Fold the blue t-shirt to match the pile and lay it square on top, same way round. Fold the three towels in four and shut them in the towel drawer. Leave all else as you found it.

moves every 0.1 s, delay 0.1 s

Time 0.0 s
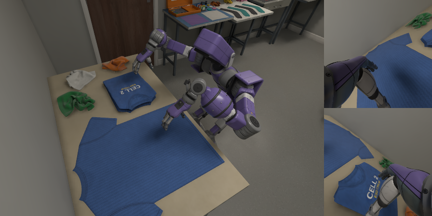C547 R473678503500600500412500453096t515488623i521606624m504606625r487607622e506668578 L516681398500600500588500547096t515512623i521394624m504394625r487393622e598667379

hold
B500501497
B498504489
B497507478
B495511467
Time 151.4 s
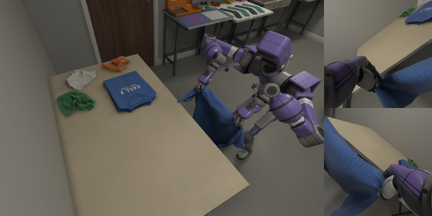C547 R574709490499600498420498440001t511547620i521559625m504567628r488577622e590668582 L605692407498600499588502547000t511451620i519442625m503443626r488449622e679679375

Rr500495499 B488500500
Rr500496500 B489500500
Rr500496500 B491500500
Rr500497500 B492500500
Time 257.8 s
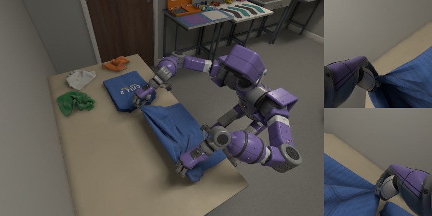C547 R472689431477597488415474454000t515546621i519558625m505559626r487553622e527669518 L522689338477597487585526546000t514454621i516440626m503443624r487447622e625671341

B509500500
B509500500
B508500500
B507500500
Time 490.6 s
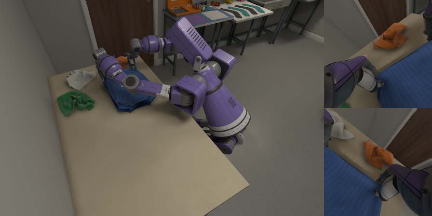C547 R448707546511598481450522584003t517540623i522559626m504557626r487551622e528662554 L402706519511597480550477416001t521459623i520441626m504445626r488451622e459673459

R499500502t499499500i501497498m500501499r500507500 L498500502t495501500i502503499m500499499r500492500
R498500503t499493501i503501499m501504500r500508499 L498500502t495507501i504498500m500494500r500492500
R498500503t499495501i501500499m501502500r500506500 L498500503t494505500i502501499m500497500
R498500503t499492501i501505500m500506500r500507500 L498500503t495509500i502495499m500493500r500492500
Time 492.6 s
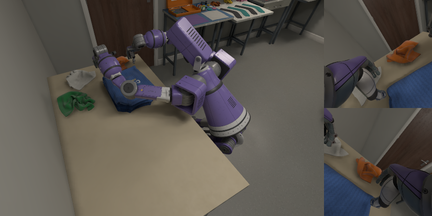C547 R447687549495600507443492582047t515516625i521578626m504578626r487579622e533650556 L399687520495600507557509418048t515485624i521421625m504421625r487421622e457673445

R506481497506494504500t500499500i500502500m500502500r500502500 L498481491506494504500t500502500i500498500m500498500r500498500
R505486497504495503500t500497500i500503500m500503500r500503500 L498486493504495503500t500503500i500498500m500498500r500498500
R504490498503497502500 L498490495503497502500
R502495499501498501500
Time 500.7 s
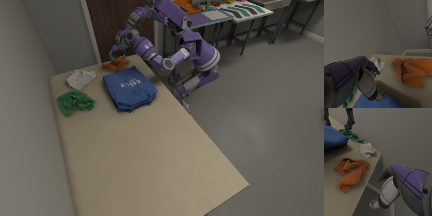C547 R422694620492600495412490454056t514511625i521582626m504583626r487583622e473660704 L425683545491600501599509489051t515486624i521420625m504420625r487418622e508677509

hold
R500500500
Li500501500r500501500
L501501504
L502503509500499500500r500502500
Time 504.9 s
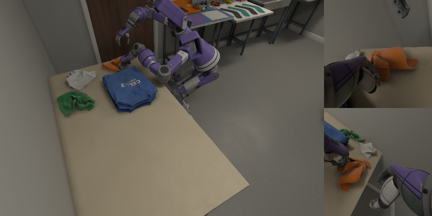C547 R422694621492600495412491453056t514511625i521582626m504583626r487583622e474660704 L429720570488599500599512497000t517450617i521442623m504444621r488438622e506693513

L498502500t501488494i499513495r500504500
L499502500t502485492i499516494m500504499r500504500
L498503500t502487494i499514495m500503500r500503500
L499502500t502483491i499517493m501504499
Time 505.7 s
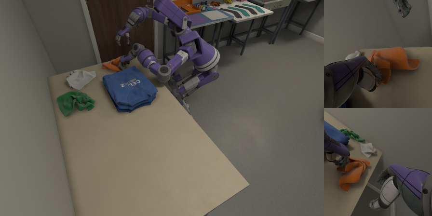C547 R422694621492600495412491453056t514511625i521582626m504583626r487583622e474660704 L428721570488599500599512497000t516444616i526449622m505449622r488446622e506693513

Lt502490494i495506497r500502500
L500500500t499518510i497493505m500498504r500505500
Lm500499504r500505500
Lt501516510i500496504m500501503
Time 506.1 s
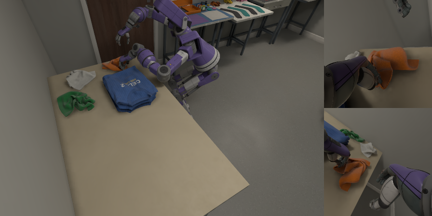C547 R422694621492600495412491453056t514511625i521582626m504583626r487583622e474660704 L427721571488599500599512497000t514440615i521453622m504450623r487449622e506694514

Li500500501m500503501
Lt501512507i500503500
Li499505499
Lt502508503i498505498m501503499
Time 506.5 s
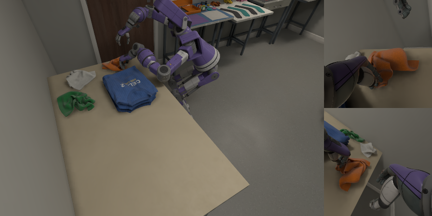C547 R422694621492600495412491453056t514511625i521582626m504583626r487583622e474660704 L427720571487599500599513497000t514442619i522449626m503451626r488453622e505693514

Lt503494496i497515494m501508496
Lt505481488i496523489m502512494
Lt506478485i496524487m502512493
L501503499t506479486i496522488
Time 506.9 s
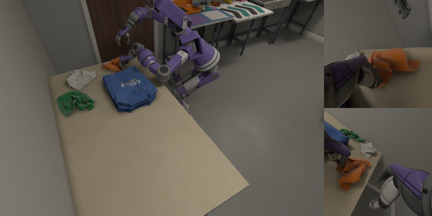C547 R422694621492600495412491453056t514511625i521582626m504583626r487583622e474660704 L427720571487599500599513497000t513442619i522450625m503454625r488453622e505693514

Lt506480487
L501502500i497518491
L500502500i497518490m501511494
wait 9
L500500500
L500499500
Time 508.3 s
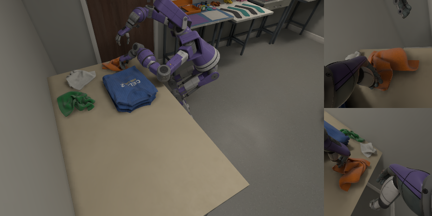C547 R422694621492600495412491453056t514511625i521582626m504583626r487583622e474660704 L427720571488599500599512497000t514440617i521453624m504454624r488453622e505693514

L500498499
L500496499
L500494499
L500494500
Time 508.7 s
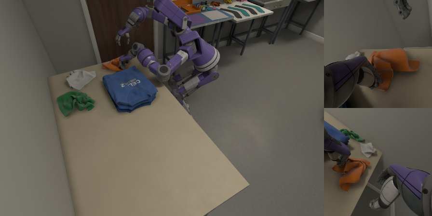C547 R422694621492600495412491453056t514511625i521582626m504583626r487583622e474660704 L427719571488599500599512497000t514440617i521453624m504454625r488453622e505693514

L500494500
L500494500
L500494500
L500496500t502506503i499503499m501499499r500496500
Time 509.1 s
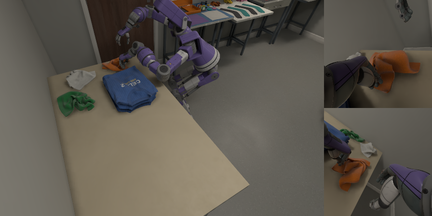C547 R422694621492600495412491453056t514511625i521582626m504583626r487583622e474660704 L427717570488599500599512497000t514440617i521453624m504454625r488453622e505692514

Lt501509505i500501499m500498499
L500499500t501510506i500501498m500498499
Lt500511506i500501497m500498499
Lt499515506i500499498m500498500
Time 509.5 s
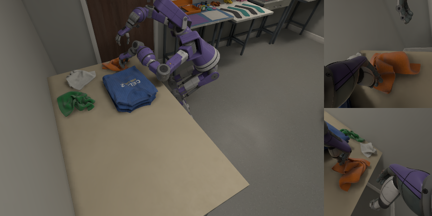C547 R422694621492600495412491453056t514511625i521582626m504583626r487583622e474660704 L427716570488599500599512497000t514440619i522451624m503452624r488449622e505691514

Lt499519507i501498500m500497501
Lt498517507i501499501m500498501
hold
Li501499501
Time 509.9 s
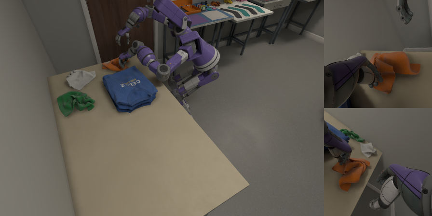C547 R422694621492600495412491453056t514511625i521582626m504583626r487583622e474660704 L427715570488599500599512497000t514440619i523450623m503450624r488449622e505691514

Lt497517505m499498501
Li501499501
Lt496517505
Li501498501
Lt497512503i501500500m500498500
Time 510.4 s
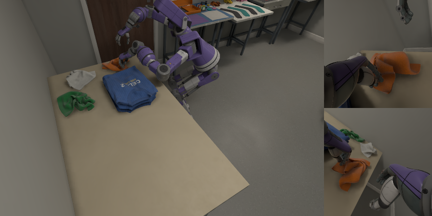C547 R422694621492600495412491453056t514511625i521582626m504583626r487583622e474660704 L427715571488599500599512497000t514443620i525450624m503451624r488449622e505691514

hold
Lt496511503
hold
L500500500500499500500t496511504m499497501
L500499500500498500500t496515505i501496502m499495502r500498500
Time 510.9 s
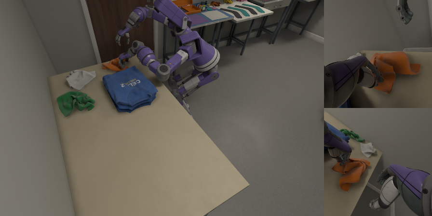C547 R422694621492600495412491453056t514511625i521582626m504583626r487583622e474660704 L427716570488599500599512497000t515444619i525451624m503452623r488449622e505691514

L500499500500496499500t496520505i501492502m499491502r500494500
L500498500500493499500t496521505i502490501m499490502r500495500
L499498500501491499500i501493501r500495500
L499498500501489499500t499511501i500494500m501493500r500495500
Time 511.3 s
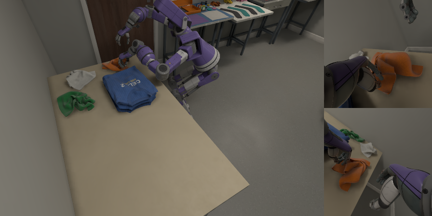C547 R422694621492600496412491453056t514511625i521582626m504583626r487583622e474660704 L427715570489599499599511503000t512458623i526444625m502445625r488444622e503691515

L499498499501488498500i498496500r500495500
L499498499500488498500t502506500i498494500m501494500r500494500
L499498499500488498500i498497500m501497500
L499498500500488498500t502505500i499495500m500495500r500494500
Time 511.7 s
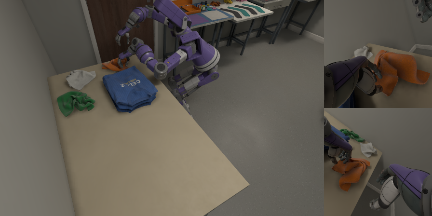C547 R422694621492600496412491453056t514511625i521582626m504583626r487583622e474660704 L427714570491600499598509520018t512470624i525437625m503437625r488437622e500691518

L499499499500487498500t501504500i498496500m500496500
L499500500501487498500t501505500i498494500m500494500r500494500
L498500499501488498500t501504500e491496509
L498499499500488498500t501506500i499495500m500495500r500495500
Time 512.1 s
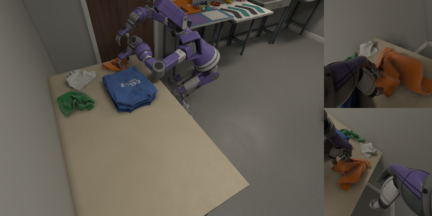C547 R422694621492600496412491453056t514511625i521582626m504583626r487583622e474660704 L427714570494600498593506536027t513474624i523432625m503432625r487432622e496691522

L498501499500489499500
L498504500500491499500t501505500i499496500m500496500r500495500
L499508500500493499500r500497500
L499510500
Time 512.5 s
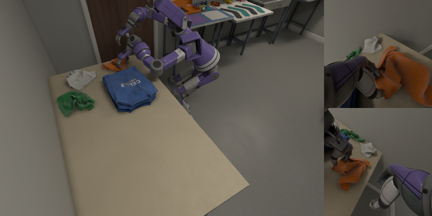C547 R422694621492600496412491453056t514511625i521582626m504583626r487583622e474660704 L426715569497600498586504551040t515481624i521426625m503426625r487425622e493690525

L499510500i500499500m501499500r500499500
L499508500
L499505500
L500503500
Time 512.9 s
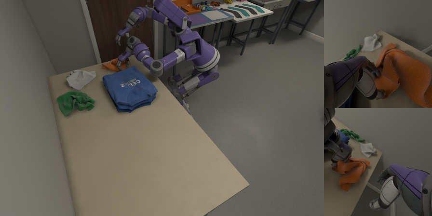C547 R422694621492600495412491453056t514511625i521582626m504583626r487583622e474660704 L426718570497600498585504552042t515482624i521425625m504425625r487424622e493692526

hold
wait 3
L500502500
L500503500
L500504500
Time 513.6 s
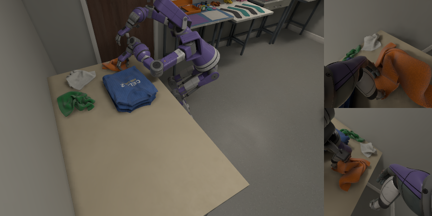C547 R422694621492600495412491453056t514511625i521582626m504583626r487583622e474660704 L426719570497600498585504552042t515482624i521425625m504425625r487424622e493692526

L500503500
L500503500
L499503500m499500500
Lm499500501
L500503500t501496500i500502500r500504500
